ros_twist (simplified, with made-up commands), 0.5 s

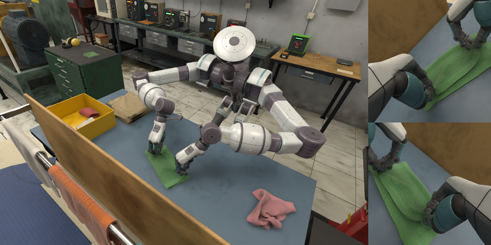R 771 -76 39, 0 1 -100, 98 19 0, 1, tips 24 49 152, 31 71 155, 5 70 154. L 787 117 42, -1 -1 -100, -90 44 0, 0, tips 22 -55 150, 29 -67 154, 5 -66 154. Base. Camera 1312 462 825, -65 -45 -61, -60 80 5

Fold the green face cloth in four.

right_twist: {linear: {x: -0.002, y: -0.001, z: 0.000}, angular: {x: 0.00, y: 0.00, z: 0.00}}
right_gripper: {position: 0.000}
right_thumb: {thumb_x: 0.000, thumb_y: 0.000, thumb_z: 0.000}
right_index: {index_x: 0.000, index_y: 0.000, index_z: 0.000}
right_middle: {middle_x: 0.000, middle_y: 0.000, middle_z: 0.000}
left_twist: {linear: {x: 0.000, y: 0.000, z: -0.002}, angular: {x: 0.00, y: 0.00, z: 0.00}}
left_gripper: {position: 0.000}
left_thumb: {thumb_x: 0.000, thumb_y: 0.000, thumb_z: 0.000}
left_index: {index_x: 0.000, index_y: 0.000, index_z: 0.000}
left_middle: {middle_x: 0.000, middle_y: 0.000, middle_z: 0.000}
cmd_vel: {linear: {x: 0.000, y: 0.000}, angular: {z: 0.000}}
